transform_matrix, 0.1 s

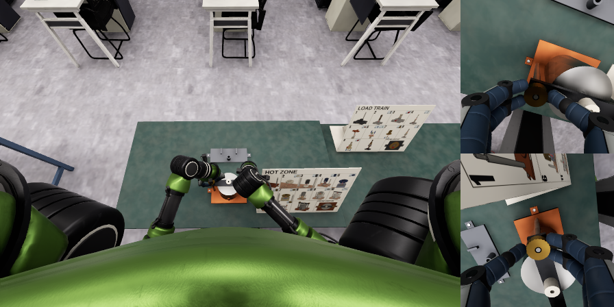R 302 -72 192, -2 -1 -100, -98 19 1, 25, tips 0 -22 144, 12 20 146, -12 21 146. L 301 83 191, -2 1 -100, 23 -97 -1, 25, tips 0 22 143, 12 -20 146, -12 -22 146. Base. Head 0 66. Camera 91 0 968, 41 0 -91, 0 -100 0
right matrix: -0.189 -0.982 -0.015 0.302 -0.982 0.189 -0.011 -0.072 0.014 0.013 -1.000 0.192; gripper: 0.025; thumb: 0.000 -0.022 0.144; index: 0.012 0.020 0.146; middle: -0.012 0.021 0.146
left matrix: 0.974 0.226 -0.019 0.301 0.226 -0.974 0.010 0.083 -0.016 -0.014 -1.000 0.191; gripper: 0.025; thumb: 0.000 0.022 0.143; index: 0.012 -0.020 0.146; middle: -0.012 -0.022 0.146
base: 0.000 0.000 0.000
head: -0.002 1.149

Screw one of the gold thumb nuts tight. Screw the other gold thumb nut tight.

right matrix: 0.352 -0.936 -0.002 0.302 -0.936 -0.352 -0.007 -0.071 0.006 0.004 -1.000 0.193; gripper: 0.023; thumb: 0.000 -0.020 0.144; index: 0.012 0.019 0.146; middle: -0.012 0.020 0.146
left matrix: 0.713 0.702 -0.007 0.302 0.702 -0.712 0.012 0.083 0.003 -0.013 -1.000 0.192; thumb: 0.000 0.021 0.144; middle: -0.012 -0.021 0.146
